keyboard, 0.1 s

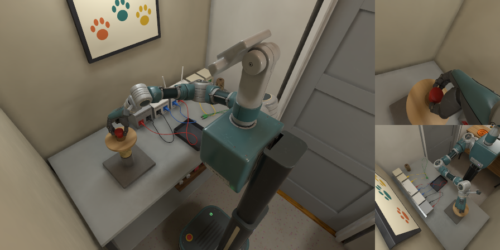R -286 700 613, -7 98 -19, -97 -3 23, 33, tips 15 21 124, 25 70 126, 7 68 126, -10 43 56, -22 41 51. Base. Camera 961, 2 73 69, 100 -2 0

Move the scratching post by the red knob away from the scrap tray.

> z9 thumb 0 -5 0 index 0 4 0 middle 0 6 0 ring 0 -2 2 little 0 -1 1
